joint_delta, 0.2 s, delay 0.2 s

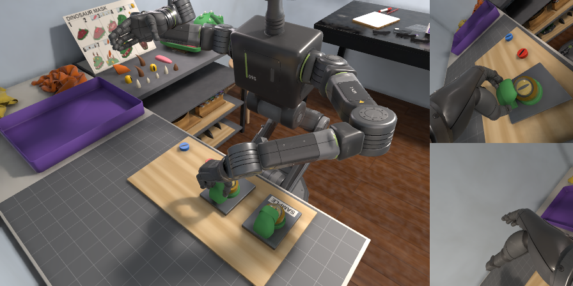R joints 111 53 -61 133 -141 88 -25, 511 -154 435, 77 63 -10, 63 -77 -1, 96, tips 15 -12 123, 21 106 124, 4 106 125, -13 107 122, -28 104 102. L joints 107 43 -103 85 128 -62 -59, 532 149 70, -2 1 -100, 0 100 1, 41, tips 15 -16 124, 24 -73 125, 6 -71 125, -10 -42 56, -22 -42 51. Torso joints 180. Base. Camera 934 515 733, -55 -50 -67, -66 75 -2

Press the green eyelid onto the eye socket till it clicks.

L491500500500495506496485t503464489i498519495m499518493r500499500l500500500 B500500500
